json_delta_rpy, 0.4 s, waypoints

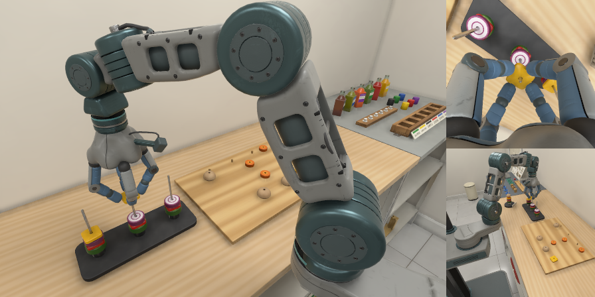R 580 242 146, 0 0 -100, 14 99 0, 30, tips 0 -25 156, 24 0 156, 0 24 155, -24 0 156. Base. Camera 115 343 516, 67 -53 -52, -62 -78 -1

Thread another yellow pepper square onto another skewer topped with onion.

{"arm": {"position": {"x": -0.2, "y": -0.5, "z": -52.2}, "rotation": {"roll": 0.1, "pitch": -0.3, "yaw": -0.9}, "grip": 0.10, "thumb": {"thumb_x": 0.0, "thumb_y": 6.8, "thumb_z": -2.6}, "index": {"index_x": -11.5, "index_y": 0.0, "index_z": -4.6}, "middle": {"middle_x": 0.0, "middle_y": -10.8, "middle_z": -4.2}, "ring": {"ring_x": 10.9, "ring_y": 0.0, "ring_z": -4.5}}}
